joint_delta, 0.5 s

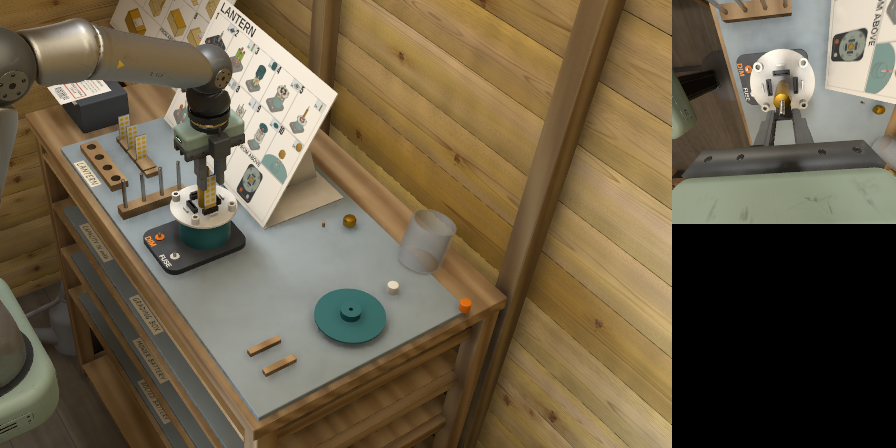R joints 20 12 29 107 -7 63 -78, 485 41 175, 0 0 -100, 100 0 0, 23. Torso joints 515. Camera -62 -975 1100, 48 58 -66, 81 -58 8

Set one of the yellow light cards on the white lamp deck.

R497507498511495483504494
